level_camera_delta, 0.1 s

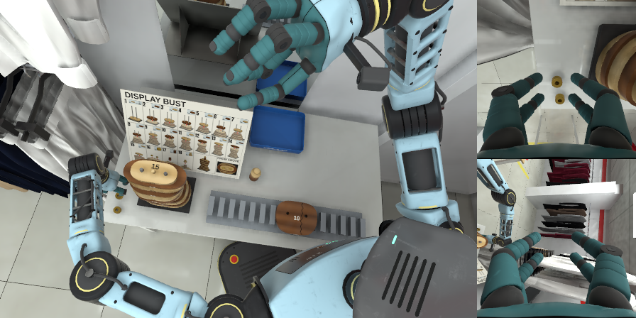R 21 240 182, -86 26 -45, -23 -97 -10, 44, tips 19 -30 131, 19 30 131, -19 30 131, -19 -30 131. L -340 936 219, 0 100 0, 99 0 -14, 40, tips 19 28 132, 19 -28 131, -19 -28 131, -19 28 131. Base. Camera 1006, 9 94 34, 100 -9 0

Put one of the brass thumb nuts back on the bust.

R500500499500500500501i500500500m500501500r500499500 L500504500501501500501t500500500i500500500m500500500r500500500 B500500500
